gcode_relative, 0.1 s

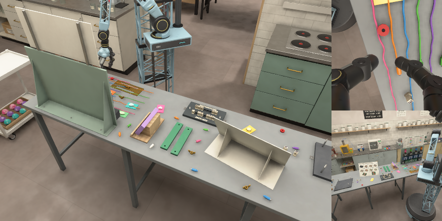R 61 -467 108, 5 -8 -100, 49 -87 9, 27, tips 0 -26 176, 30 123 159, 0 24 178, -30 125 157. Base. Camera 1887 -602 1192, -70 25 -66, 34 94 -1

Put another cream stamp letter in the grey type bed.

G91 G1 X0.0 Y0.0 Z0.0 A0.0 B0.0 C0.0 S26.8
M100 (base) 0.0 0.0 -0.7
